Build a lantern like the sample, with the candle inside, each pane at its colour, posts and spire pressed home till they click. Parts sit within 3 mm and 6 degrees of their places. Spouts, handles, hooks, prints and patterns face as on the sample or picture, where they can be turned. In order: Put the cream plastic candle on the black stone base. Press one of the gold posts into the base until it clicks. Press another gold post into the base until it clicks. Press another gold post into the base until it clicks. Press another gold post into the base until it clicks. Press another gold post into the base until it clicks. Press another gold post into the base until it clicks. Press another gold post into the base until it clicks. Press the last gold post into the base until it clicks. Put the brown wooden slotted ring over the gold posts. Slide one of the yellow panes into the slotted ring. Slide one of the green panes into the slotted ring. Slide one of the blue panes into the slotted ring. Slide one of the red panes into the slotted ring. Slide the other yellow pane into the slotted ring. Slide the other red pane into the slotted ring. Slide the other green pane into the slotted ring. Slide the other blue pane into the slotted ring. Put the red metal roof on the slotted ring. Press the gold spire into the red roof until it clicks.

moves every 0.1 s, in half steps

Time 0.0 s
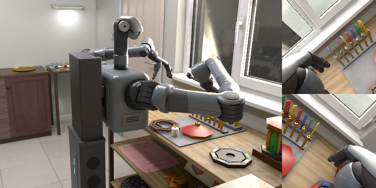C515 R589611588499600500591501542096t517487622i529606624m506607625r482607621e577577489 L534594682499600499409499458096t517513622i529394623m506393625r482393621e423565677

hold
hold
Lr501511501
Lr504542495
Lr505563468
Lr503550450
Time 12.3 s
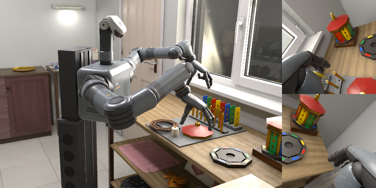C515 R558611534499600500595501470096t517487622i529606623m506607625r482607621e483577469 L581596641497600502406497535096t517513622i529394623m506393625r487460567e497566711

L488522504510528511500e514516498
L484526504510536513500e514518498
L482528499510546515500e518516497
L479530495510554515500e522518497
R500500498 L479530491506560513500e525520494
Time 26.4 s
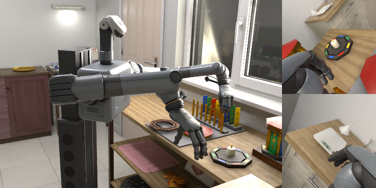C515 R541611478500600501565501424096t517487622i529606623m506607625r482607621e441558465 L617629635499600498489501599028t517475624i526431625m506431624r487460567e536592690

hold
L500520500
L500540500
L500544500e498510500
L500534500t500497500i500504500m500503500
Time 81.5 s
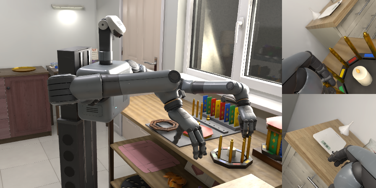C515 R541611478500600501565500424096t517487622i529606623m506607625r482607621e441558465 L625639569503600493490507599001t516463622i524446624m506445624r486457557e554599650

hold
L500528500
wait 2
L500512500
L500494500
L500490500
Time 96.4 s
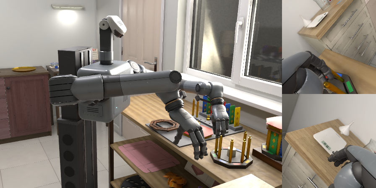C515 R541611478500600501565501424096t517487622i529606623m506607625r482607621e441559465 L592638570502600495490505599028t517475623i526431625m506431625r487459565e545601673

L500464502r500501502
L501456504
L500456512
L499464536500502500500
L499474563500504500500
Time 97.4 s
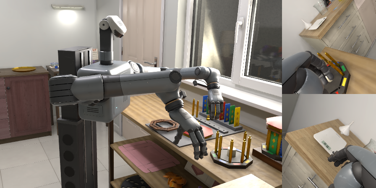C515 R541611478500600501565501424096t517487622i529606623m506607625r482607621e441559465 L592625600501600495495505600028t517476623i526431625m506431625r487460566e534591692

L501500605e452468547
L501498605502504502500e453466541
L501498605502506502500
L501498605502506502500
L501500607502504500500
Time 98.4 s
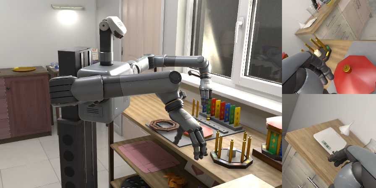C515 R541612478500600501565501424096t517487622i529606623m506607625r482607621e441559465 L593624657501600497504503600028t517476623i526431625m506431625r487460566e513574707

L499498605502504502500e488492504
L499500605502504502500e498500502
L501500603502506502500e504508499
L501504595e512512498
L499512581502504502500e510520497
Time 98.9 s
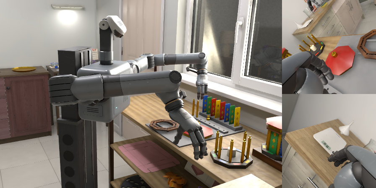C515 R541612478500600501565501424096t517487622i529606623m506607625r482607621e441559465 L594624685500600497508503600028t517476623i526431625m506431625r487460566e512574707

L499518553e512518498
L500524526e508516499
L501518510e506510499
hold
hold
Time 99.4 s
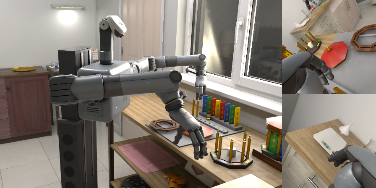C515 R541611478500600501565501424096t517487622i529606623m506607625r482607621e441559465 L594628693500600498510502600028t517476623i526431625m506431625r487460566e514577707

hold
L498522498
L500540500502500502500
L500544500
L502534500t500498500i500503500m500503500
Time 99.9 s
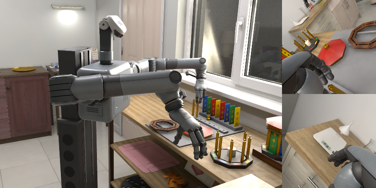C515 R541611478500600501565501424096t517487622i529606623m506607625r482607621e441559465 L594635693499600499510501600028t517476623i526431625m506431625r487460566e514581707

L500522500t500496500i500505500m500506500
L500508500i499505500
Lt500497501i499505500m500506500
Lt500497501i499505500m500506500
Lt500496500i499506500m500506500
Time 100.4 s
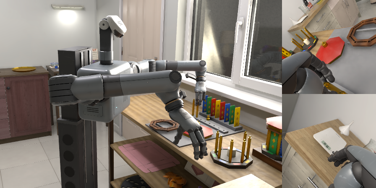C515 R541611478500600501565501424096t517487622i529606623m506607625r482607621e441559465 L594638693499600499510501600016t517471624i525438625m506439625r487460566e514582706

Lt500494500i499506500m500506500
Lt500494500i499506500m500506500
Lt500495500i499506500m500506500
Lt500496499i500502499m500502499
Lt501490496i500504497m500503497r500500498
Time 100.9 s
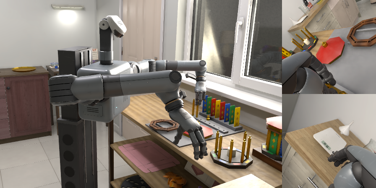C515 R541611478500600501565501424096t517487622i529606623m506607625r482607621e441559465 L594638693499600499510501600006t517467625i524444626m506446626r487460566e514582707

Lt501484494i500506497m500506496r500500497
L500492500t501484494i499508497m500507496r500500497
L498480498i499509497m500508496r500500497
L498474498r500500497
L498474500r500500497
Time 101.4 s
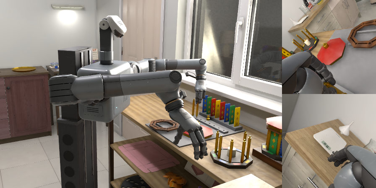C515 R541611478500600501565501424096t517487622i529606623m506607625r482607621e441559465 L594635693499600499510501600003t517464623i524444625m506446624r487460562e514581707

L500482500r500500497
hold
Lr500499498
hold
L500498500
L501486496r500499498
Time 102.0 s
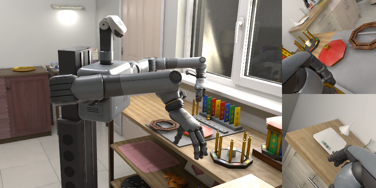C515 R541611478500600501565501424096t517487622i529606623m506607625r482607621e441559465 L594632693499600499510501600003t517465623i524444625m506446624r487459558e514580707

L502470488
L507466463
L511472436e508488497
L518484413498500500500e515502494
L520496400e519514493
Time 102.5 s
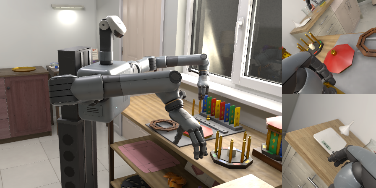C515 R541611478500600501565501424096t517487622i529606623m506607625r482607621e441559465 L596626680499600499510501600003t517465623i524444625m506446624r487458556e516578706

L522502396
L522502396
L521502394498500498500
L520502396
L520502396
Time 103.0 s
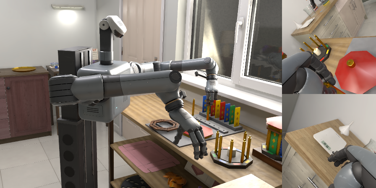C515 R541611478500600501565501424096t517487622i529606623m506607625r482607621e441559465 L602626651499600498510502599003t517465623i524444625m506446624r487458556e524585701

L521502394498500500500
L521502394e547522459
L522502396498500498500e544518457
L522502396e546520451
L522504396e543520447
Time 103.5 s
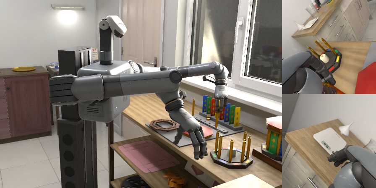C515 R541611478500600501565501424096t517487622i529606623m506607625r482607621e441559465 L607627622498600497510503599003t517465623i524444625m506446624r487458556e537592689

L521504394
L521504394498500500500
L521504394
L520506396498500498500
L518508402
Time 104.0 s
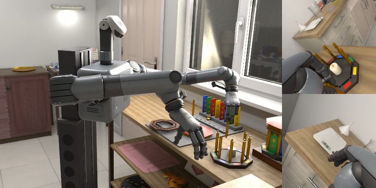C515 R541611478500600501565501424096t517487622i529606623m506607625r482607621e441559465 L613628593498600497511504599003t517465623i524444625m506446624r487458556e549596670

L516512415
L512520442
L508526469
L503520490
R500498502 L500506500
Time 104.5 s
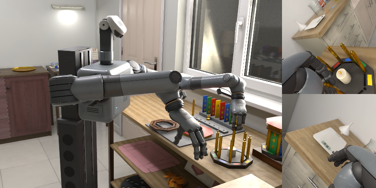C515 R541611478500600501565501424096t517487622i529606623m506607625r482607621e441559465 L615633579498600496511504599003t517465623i524444625m506446624r487458556e553597658

hold
R500500500
L500500498
L500506500
R498500500 L502514500498502500500
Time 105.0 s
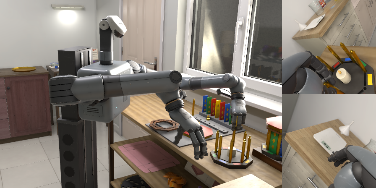C515 R542611478500600501565501424096t517487622i529606623m506607625r482607621e441559465 L615634579499600496510504599003t517465623i524444625m506446624r487458556e552598659

L502518502
L500520500
L498514500
hold
L500498500
hold
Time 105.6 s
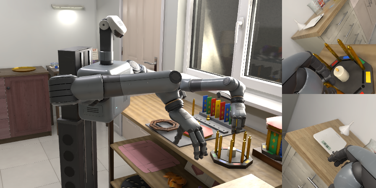C515 R541611478500600501565501424096t517487622i529606623m506607625r482607621e441559465 L616638579499600495511505599003t517465623i524444625m506446624r487458556e552599658

L500500500t502485495i499510496m500508496r500499500
L500508500t504476490i499515494m500513493
L500516500t504472488i499516493m500514492
L500522500i499516493
L500530502
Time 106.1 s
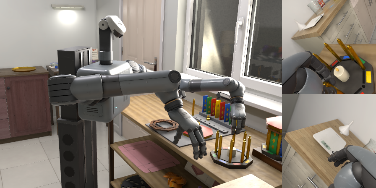C515 R541611478500600501565500424096t517487622i529606623m506607625r482607621e441559465 L616639579500600495511505599002t517464623i524445624m506447624r486457556e552600658

L500532502
Lt503471487
hold
hold
L500510502e501494504
L500494502
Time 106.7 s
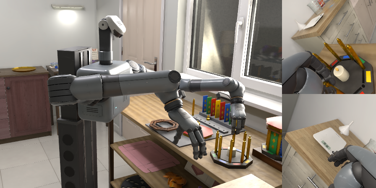C515 R541611478500600501565500424096t517487622i529606623m506607625r482607621e441559465 L616639579499600495511505599001t517464623i524445624m506446624r486457556e552600658

L500492502
hold
hold
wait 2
L500496498t502478491i499512495m500511494
L500498500t501492498i500504499m500504499
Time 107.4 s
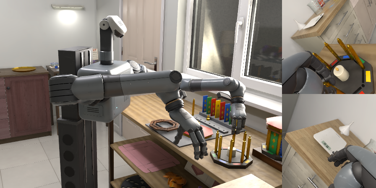C515 R542611478500600501565501424096t517487622i529606623m506607625r482607621e441559465 L616638579498600495511505599002t517464623i524445625m506446624r486457556e552599658

L498500500t500501500i500499500m500499500
Lt500501500i500499500m500499500
Lt500501499i500498499m500498499
Lt500501500i500498500m500498500
Lt500505500i501494500m500493500r500501502
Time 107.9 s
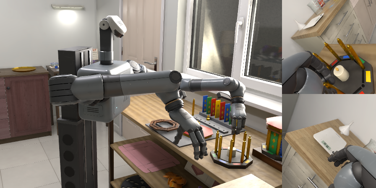C515 R541611478500600501565501424096t517487622i529606623m506607625r482607621e441559465 L616638579499600495511505599008t517467623i525442625m506443625r486457556e552599658

Lt500512500i501488500m500486500r500501505
L500500500t500509500i501490500r500502506
Lt500504500i501495500m500494500r500502506
L500496500r500501505
L500482500
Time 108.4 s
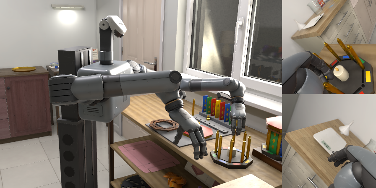C515 R541611478500600501565501424096t517487622i529606623m506607625r482607621e441559465 L616638579499600495511505599028t517476623i526431625m506430625r487460564e552599658

L500464500r500500502
L499454504
L496454515r500500501
L491462540
L485476565
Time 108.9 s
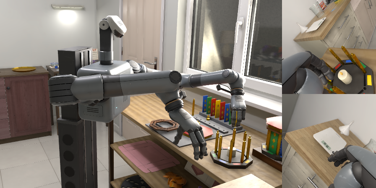C515 R541612478500600501565501424096t517487622i529606623m506607625r482607621e441559465 L615628583499600495511505599028t517475623i526431625m506431625r487460567e552595662

L480486588
R500498502 L476494600
L474498605502500500500e459488579
L476500604
L476498602
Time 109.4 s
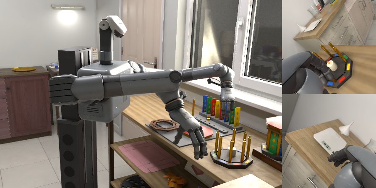C515 R541611478500600501565501424096t517487622i529606623m506607625r482607621e441559465 L609626609500600496511504599028t517475623i526431625m506431625r487460567e542594682

L476498602
L476498604502500502500
L476498604
L474498605
L474498605e450466544
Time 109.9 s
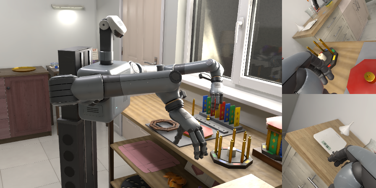C515 R541611478500600501565501424096t517487622i529606623m506607625r482607621e441559465 L603625638500600496511504599028t517475623i526431625m506431625r487460567e529588697

L476498604
L476498602502498502500
L476498602
L476498604
L476498604
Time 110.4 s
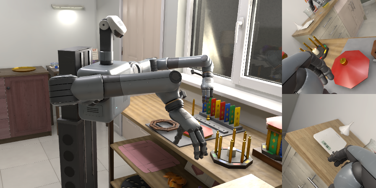C515 R541611478500600501565501424096t517487622i529606623m506607625r482607621e441559465 L596625666499600497510503599028t517475623i526431625m506431625r487460567e516579706

L476498602502500500500e469466512
L476498602
L476498600
L479504594502500502500
L481510581
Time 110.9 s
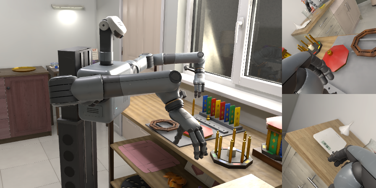C515 R541611478500600501565501424096t517487622i529606623m506607625r482607621e441559465 L590625694500600497509503600028t517475623i526431625m506431625r487460567e510574708

L488518554
L494524527
L497518508
hold
L500500500
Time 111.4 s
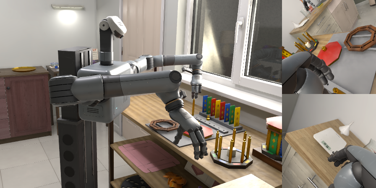C515 R541611478500600501565501424096t517487622i529606623m506607625r482607621e441559465 L589629702499600498510502600028t517475623i526431625m506431625r487460567e510576708

hold
L500504500
L502520500
L502536500e504512499
L502542502502500500500
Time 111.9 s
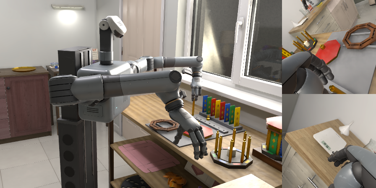C515 R541611478500600501565501424096t517487622i529606623m506607625r482607621e441559465 L589634702499600498510502600028t517475623i526431625m506431625r487460567e511578708

L502536502t500498500i500503500m500503500
L500522500t500496500i500505500m500505500
Li500505500m500505500
Lt500497500i499505500m500505500
L500500500t500497500i499505500m500505500
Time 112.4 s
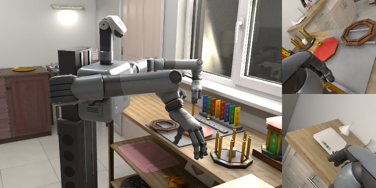C515 R541611478500600501565501424096t517487622i529606623m506607625r482607621e441559465 L589638702499600499510501600017t517471623i525437625m506437625r487460567e511580708

Lt500497500i499505500m500505500
Lt500497500i499506500m500505500
Lt500497501i499506500m500505500
Lt500497501i499506500m500505500
Lt499495500i500505500m500506500
